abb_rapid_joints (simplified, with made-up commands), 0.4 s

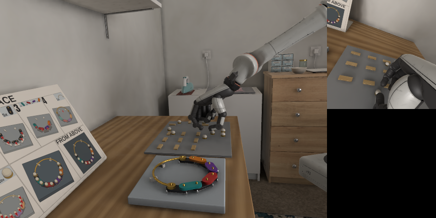R joints 32 -10 132 3 22 2, 503 -223 39, 15 15 -98, 73 -68 1, 8, tips 25 45 155, 25 88 157, 9 62 105, -14 57 93, -30 56 85. Torso joints 343. Base. Camera 812 626 334, -17 -96 -22, -98 18 -6
MoveAbsJ [32.1,-9.8,131.9,2.9,22.0,2.5], v10, fine, tool0;
g_MoveTo 8.4;
Set_thumb [24.7,45.4,154.8];
Set_index [25.3,88.4,157.0];
Set_middle [9.0,61.7,105.4];
Set_ring [-14.3,56.7,93.3];
Set_little [-30.4,55.7,84.7];
Set_torso [342.8];
Set_base [0.0,0.0,0.0];

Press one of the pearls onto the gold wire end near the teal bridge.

MoveAbsJ [32.1,-6.4,131.3,4.5,19.7,2.1], v60, fine, tool0;
Set_thumb [24.7,44.8,154.8];
Set_index [25.7,88.1,156.9];
Set_middle [9.0,61.8,105.6];
Set_ring [-14.0,56.3,92.6];
Set_little [-29.5,55.5,84.2];
Set_base [0.0,-0.2,0.0];
